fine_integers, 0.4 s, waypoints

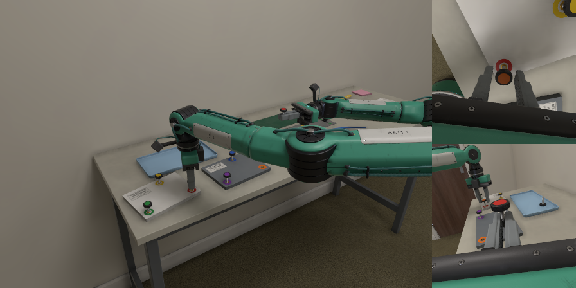R 750 244 147, 17 99 -1, 99 -17 0, 5. L 696 663 46, 0 -1 -100, 93 -38 0, 34. Camera -41 1001 590, 77 -45 -46, -52 -85 -3
74979,24447,14705,-13373,-11327,-13283,469,69564,66283,4633,25990,17518,-107,3366

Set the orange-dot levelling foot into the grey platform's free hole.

74987,24434,14704,-13373,-11326,-13282,436,69556,66248,4603,30400,7681,-58,2866
